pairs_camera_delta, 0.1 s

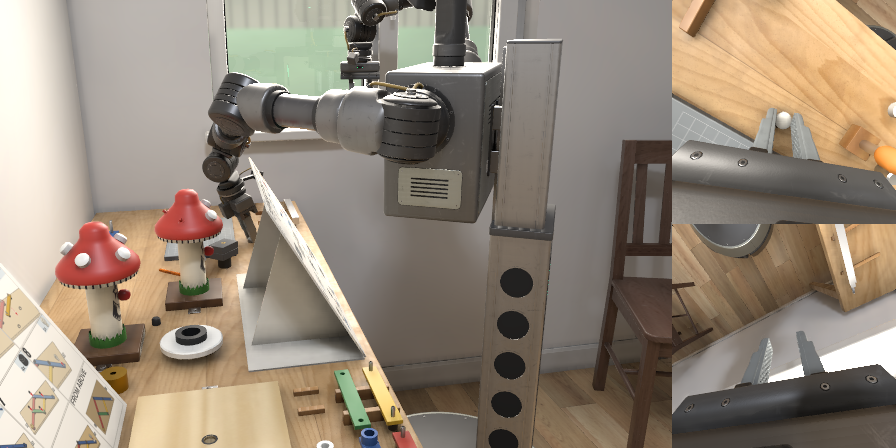R 70 -344 1791, 1 96 30, -100 0 6, 33. L -217 29 1596, 30 84 45, 52 25 -82, 21. Camera 518, -1 -95 -30

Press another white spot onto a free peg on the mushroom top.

R: position x=+0 y=+0 z=+0 | L: position x=-1 y=-11 z=-4 rotation rx=+0.1 ry=+0.0 rz=+0.0 grip=-20
